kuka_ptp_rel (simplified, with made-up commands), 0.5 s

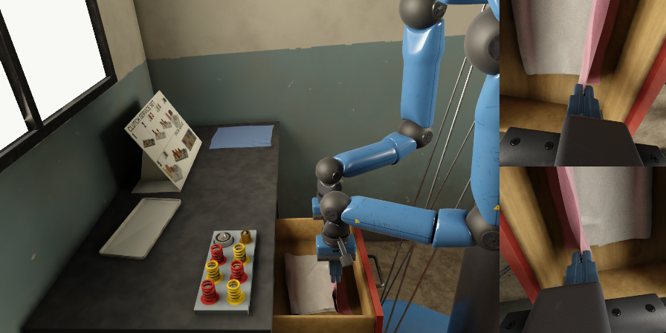R joints -31 -10 102 0 -92 -58, 330 -63 777, 0 0 -100, 100 0 0, 2. L joints -23 -13 105 0 -92 -67, 329 111 777, 0 0 -100, -100 0 0, 2. Torso joints 725. Base. Camera 420 892 1545, 12 -87 -48, -99 -8 -9

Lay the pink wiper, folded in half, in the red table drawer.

R: PTP_REL {A1 2.51, A2 4.02, A3 -7.88, A4 0.01, A5 3.87, A6 -2.50}
R: GRIP(0.0)
L: PTP_REL {A1 1.99, A2 4.27, A3 -7.86, A4 -0.01, A5 3.59, A6 -1.99}
L: GRIP(0.0)
